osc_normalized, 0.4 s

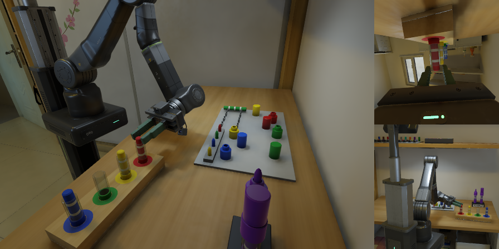R 548 -111 112, -5 -98 -21, 100 -5 0, 30. Base. Camera 934 -409 370, -55 71 -44, 81 59 -5

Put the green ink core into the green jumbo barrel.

[0.000, 0.003, 0.093, 0.005, -0.002, 0.000, 0.45, 0.000, 0.000, 0.000]
